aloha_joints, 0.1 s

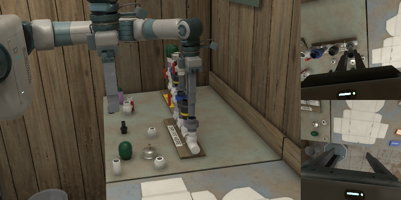R joints -16 134 26 130 127 -68 49, 418 -316 396, 0 0 -100, 0 -100 0, 128. L joints 87 16 -82 76 85 -96 61, 693 57 226, -1 0 -100, 3 -100 0, 25. Torso joints 761. Base. Camera 439 -1114 682, 8 93 -36, 99 -11 -6
[1.510, 0.287, -1.432, 1.329, 1.485, -1.676, 1.066, 0.20, -0.272, 2.345, 0.459, 2.261, 2.219, -1.180, 0.849, 1.00, 0.761, 0.000, 0.000, 0.000]

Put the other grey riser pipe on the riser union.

[1.509, 0.286, -1.438, 1.327, 1.485, -1.666, 1.064, 0.00, -0.271, 2.343, 0.458, 2.259, 2.220, -1.182, 0.847, 1.00, 0.760, 0.000, 0.000, 0.000]
